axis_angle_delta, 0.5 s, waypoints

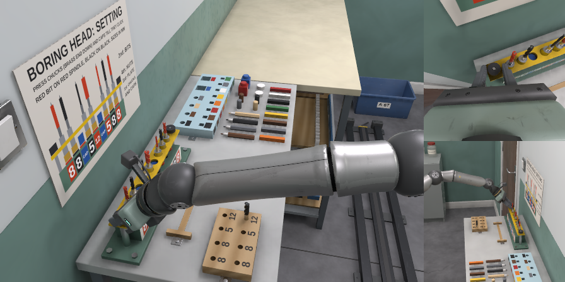R 840 197 932, 69 -22 -69, -29 -96 1, 35. Base. Camera 526 683 1515, 19 -79 -59, -97 -22 -2

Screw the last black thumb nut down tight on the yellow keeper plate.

position: -2.5 -0.2 2.8
base: 0.0 0.0 0.0
